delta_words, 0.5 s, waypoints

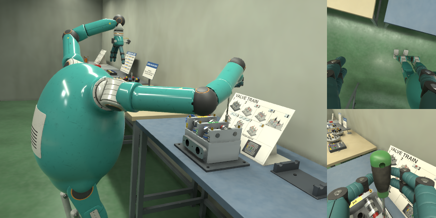R 336 178 1326, 17 41 90, 98 -1 -18, 25, tips 0 -21 145, 12 21 146, -12 22 146. L -273 145 1736, 0 100 0, 56 0 -83, 126, tips 0 75 145, 12 -74 147, -12 -74 147. Base. Camera 1400, 2 24 97, 100 -7 0

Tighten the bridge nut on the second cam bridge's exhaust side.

R right 4 down 2 cw 21 close 14t500527488i500477491m500476490 L down 1 B500500500
